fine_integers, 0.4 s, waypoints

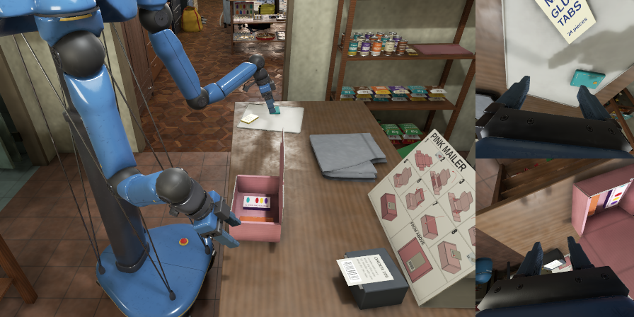R 488 -351 946, 49 28 -82, -14 96 24, 50. L 453 548 876, 33 7 -94, -20 98 0, 94. Base. Camera 648 -916 1571, -20 80 -56, 97 23 -2
48781,-35063,94559,-1037,25806,3667,4999,45294,54782,87571,-2871,27821,503,9387,0,0,0

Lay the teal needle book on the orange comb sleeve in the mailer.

48780,-35050,94565,-1035,25807,3658,4999,45134,63021,86874,-3106,27769,601,9387,-1,15,3
